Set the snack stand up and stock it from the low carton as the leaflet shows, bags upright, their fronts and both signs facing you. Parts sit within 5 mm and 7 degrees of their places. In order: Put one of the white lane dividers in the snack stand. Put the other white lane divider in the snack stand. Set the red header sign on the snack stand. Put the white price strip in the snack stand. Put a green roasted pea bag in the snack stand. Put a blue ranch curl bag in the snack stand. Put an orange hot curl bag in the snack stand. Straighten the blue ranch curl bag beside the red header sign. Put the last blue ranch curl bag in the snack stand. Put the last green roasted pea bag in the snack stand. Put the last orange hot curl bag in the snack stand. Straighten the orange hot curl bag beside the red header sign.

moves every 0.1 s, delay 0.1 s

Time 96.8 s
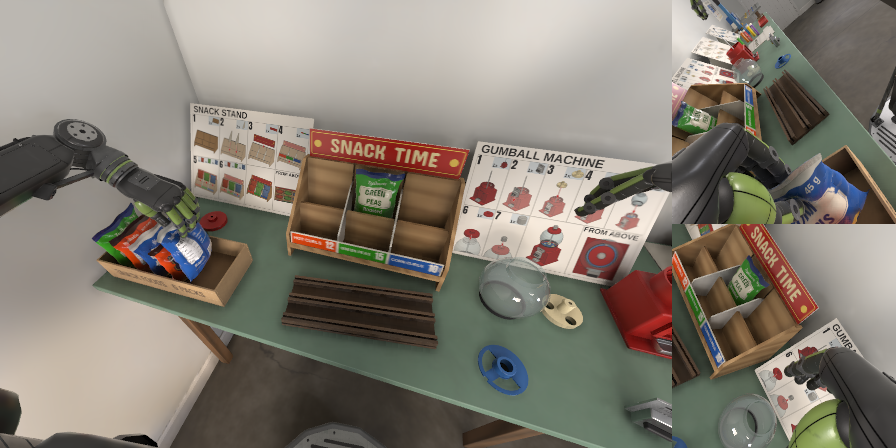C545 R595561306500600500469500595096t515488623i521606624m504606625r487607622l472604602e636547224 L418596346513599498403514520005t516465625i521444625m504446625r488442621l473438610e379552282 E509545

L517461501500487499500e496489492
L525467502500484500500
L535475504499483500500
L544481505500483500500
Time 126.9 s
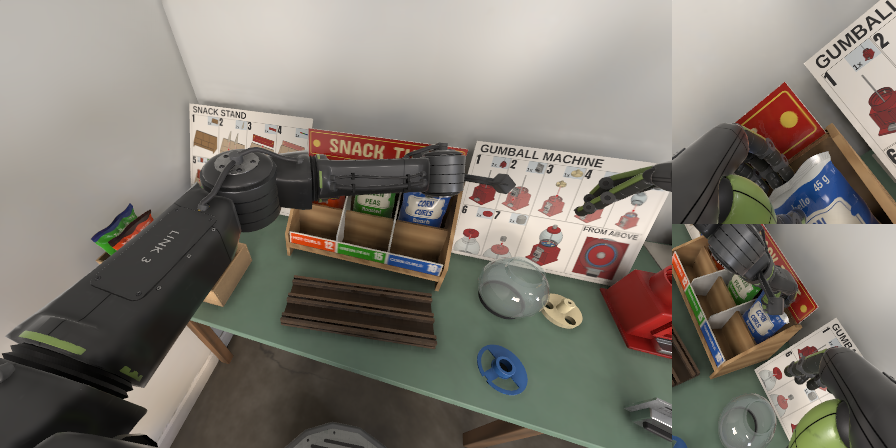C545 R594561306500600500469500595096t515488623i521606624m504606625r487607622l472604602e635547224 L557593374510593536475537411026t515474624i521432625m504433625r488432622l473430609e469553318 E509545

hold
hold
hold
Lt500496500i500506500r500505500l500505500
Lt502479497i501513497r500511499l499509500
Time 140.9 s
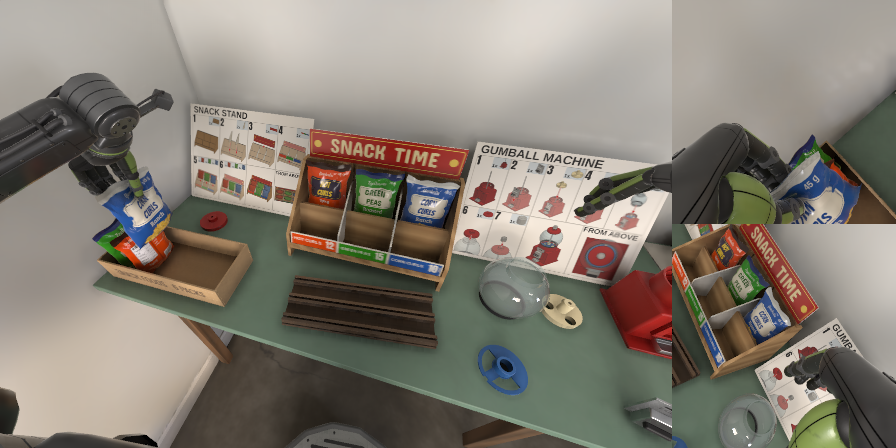C545 R595561306500600500469500595096t515488623i521606624m504606625r487607622l472604602e636547224 L400579356495600502590505456005t517465626i522445626m504445625r488443622l472438610e380550283 E509545

L548490498500512500500
L554496498500512500500
L557499498500512500500e518493523
L557500498500512500500e519486522
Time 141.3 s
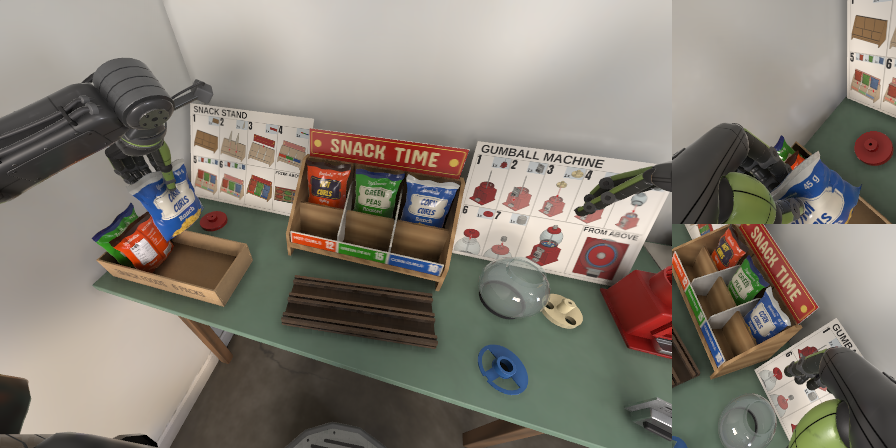C545 R595561306500600500469500595096t515488623i521606624m504606625r487607622l472604602e635547224 L419576356495600503582506442005t517465626i522445626m504445625r488443622l472438610e384547289 E509545

L556499498500512500500e521480521
L557499497500512499500e524474520
L557500497500512499500e529472520
L557500498500512499500e532474520
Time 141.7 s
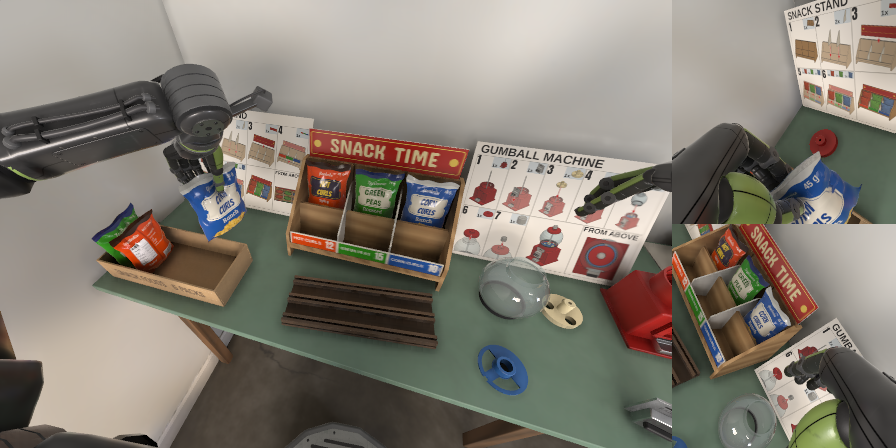C545 R595561306500600500469500595096t515488623i521606624m504606625r487607622l472604602e635547224 L444576355496600504570506429005t517465626i522445626m504445625r488443622l472438610e393539299 E509545

L556500498500512500500e534484521
L556499498500512500500e536491521
L556500498500513499500e538495520
L555499498500512499500e539496518
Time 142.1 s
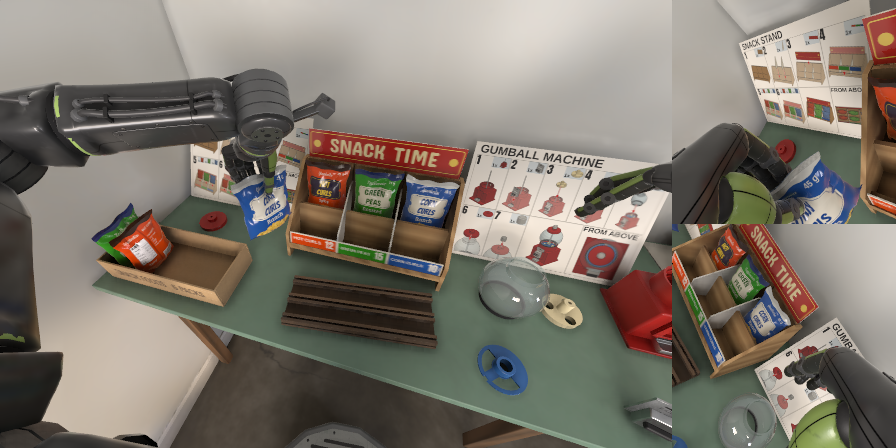C545 R595561306500600500469500595096t515488623i521606624m504606625r487607622l472604602e635547224 L469577355496600505556506417005t517465626i522445626m504445625r488443622l472438610e408531308 E509545

L555500497500512499500e541496516
L556499497500512500500
L556499498500513500500
L555500498500513499500
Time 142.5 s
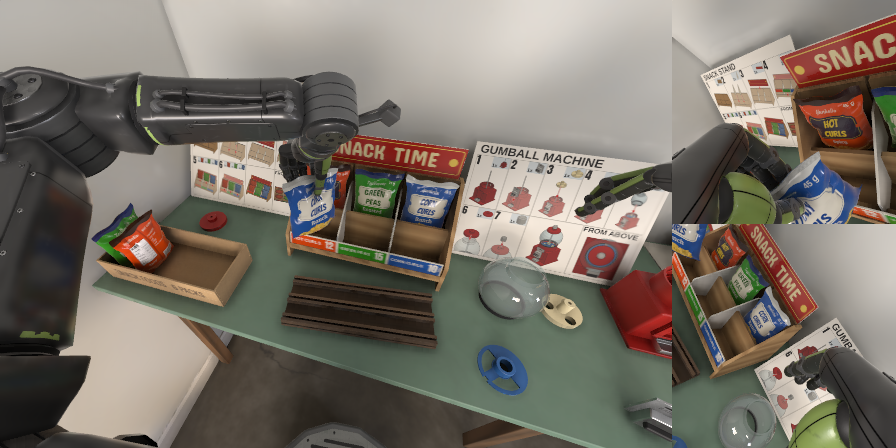C545 R595561306500600500469500595096t515488623i521606624m504606625r487607622l472604602e635547224 L496577354497600505538506408004t517465626i522445626m504445625r488443622l472438610e430530316 E509545

L555500498500512499500e543499506
L555499498501512499500
L555499498501512499500
L555499498500512499500
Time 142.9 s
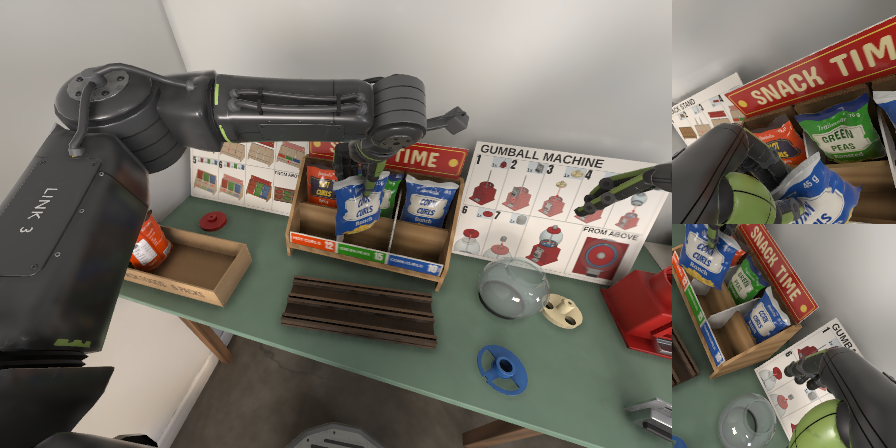C545 R595561306500600500469500595096t515488623i521606624m504606625r487607622l472604602e635547224 L518577354498600505522505403004t517465626i522445626m504445625r488443622l472438610e444529318 E509545

L554499498500512500500
L551500498501511500500
L543500498501510499500
L534499498500508499500
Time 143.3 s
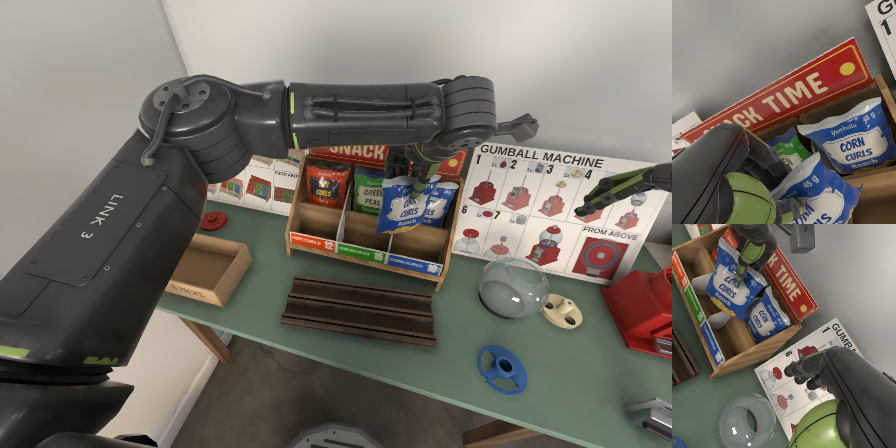C545 R594561306500600500469500595096t515488623i521606624m504606625r487607622l472604602e634547224 L541578353498600505506505400004t517465626i522445626m504445625r488443622l472438610e463532317 E509545

L522499499500505499500
L513499499501503499500
L505499499
hold
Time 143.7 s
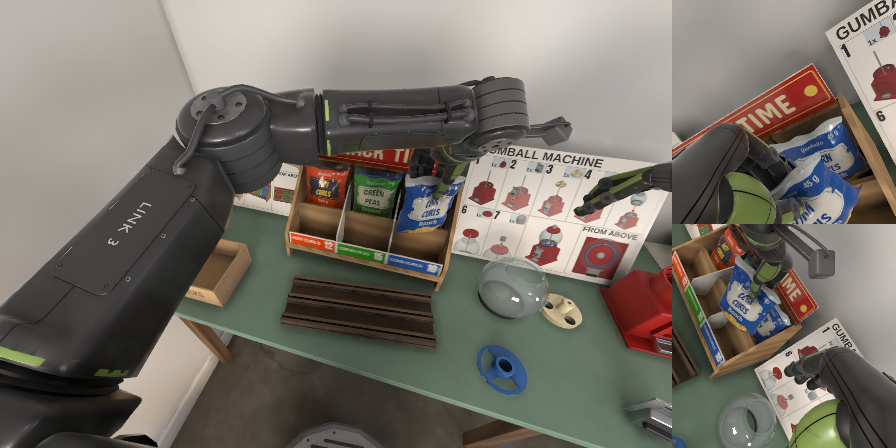C545 R594561306500600500469500595096t515488623i521606624m504606625r487607622l472604602e634547224 L550578353499600505499505400004t517465626i522445626m504446625r488443622l472438610e472534315 E509545

hold
hold
hold
L498498499
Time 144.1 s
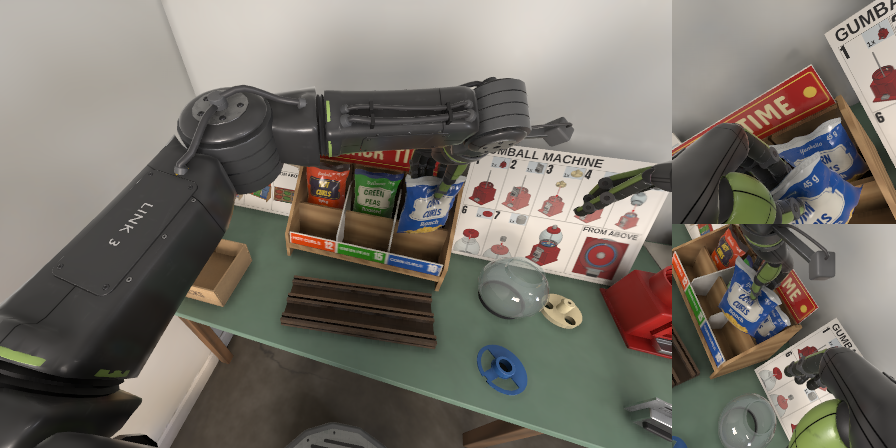C545 R594561306500600500469500595096t515488623i521606624m504606625r487607622l472604602e635547224 L551578353500600506499506400004t517465626i522445626m504446625r488443622l472438610e473534315 E509545

hold
L497498499
hold
hold
